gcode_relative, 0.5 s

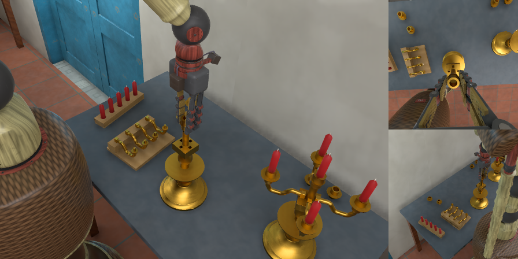R 432 -204 1051, 0 0 -100, 5 -100 0, 31. Base. Camera -22 -741 1700, 48 53 -70, 77 -64 4

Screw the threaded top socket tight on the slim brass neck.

G91 G1 X-0.3 Y-0.6 Z0.8 A0.0 B-0.1 C-7.3 S43.7
